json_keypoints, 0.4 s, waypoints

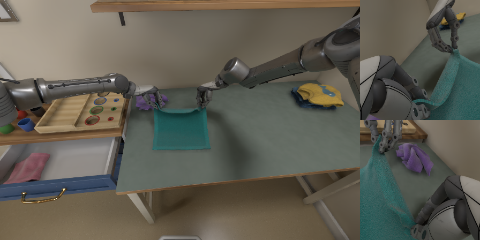R 711 -111 897, -25 10 -96, 73 68 -11, 0, tips 18 47 132, 17 64 135, 6 63 135, -11 54 130. L 710 111 897, -7 -36 -93, -64 74 -23, 0, tips 18 -45 134, 25 -58 136, 6 -56 135, -11 -51 132. Base. Head 0 46. Camera 138 1 1395, 69 0 -72, 0 -100 0
{"right": {"points": [740.3, -123.2, 1013.1, 703.3, -117.7, 898.6, 718.2, -103.8, 896.3], "thumb": [18.2, 47.0, 131.7], "index": [17.5, 63.9, 134.9], "middle": [5.5, 63.4, 135.5], "ring": [-11.3, 54.3, 130.4]}, "left": {"points": [719.1, 154.0, 1008.7, 703.7, 118.6, 894.7, 716.5, 103.9, 899.3], "thumb": [17.7, -45.1, 133.9], "index": [25.4, -57.9, 136.1], "middle": [5.8, -56.1, 134.8], "ring": [-11.4, -51.1, 131.6]}, "base": [0.0, 0.0, 0.000], "head": [0.001, 0.801]}

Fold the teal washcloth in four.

{"right": {"points": [740.6, -123.4, 1010.3, 705.0, -117.6, 895.5, 719.7, -104.1, 893.4], "thumb": [21.2, 75.9, 115.8], "index": [21.3, 42.2, 125.8], "middle": [5.7, 50.5, 129.5], "ring": [-11.2, 54.4, 130.5]}, "left": {"points": [721.4, 153.4, 1006.5, 706.5, 118.2, 892.3, 719.2, 103.5, 897.0], "thumb": [22.4, -81.7, 113.3], "index": [19.9, -35.2, 124.0], "middle": [5.5, -45.1, 128.8], "ring": [-11.4, -51.0, 131.6]}}
